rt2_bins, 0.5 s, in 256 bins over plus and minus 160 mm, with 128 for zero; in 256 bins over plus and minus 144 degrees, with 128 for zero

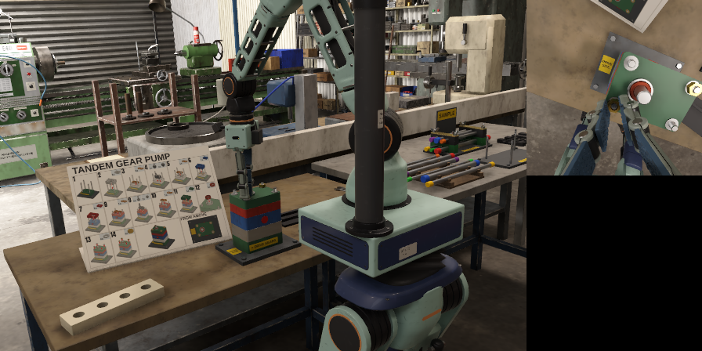R 404 101 193, 0 0 -100, 59 -81 0, 16. Base. Camera -723 800 608, 80 -54 -27, -57 -82 -5

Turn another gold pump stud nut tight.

0 128 128 129 128 128 143 197 128 128 128
